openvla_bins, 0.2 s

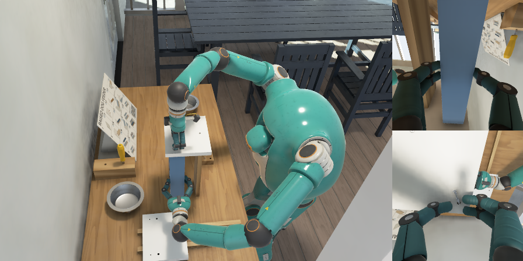R -75 50 1261, -6 75 65, 27 64 -72, 16, tips 0 -17 130, 12 16 131, -12 16 131. L -79 212 1396, -11 -69 72, -99 6 -9, 53, tips 0 34 145, 12 -35 146, -12 -36 146. Base. Camera 1283, 4 -73 -68

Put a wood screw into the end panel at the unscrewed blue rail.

132 126 130 135 111 109 33 128 128 128 128 128 128 128 128 128 128 128 128 128 128 128 77 128 128 128 128 128 128 128 128 128 128 128 128
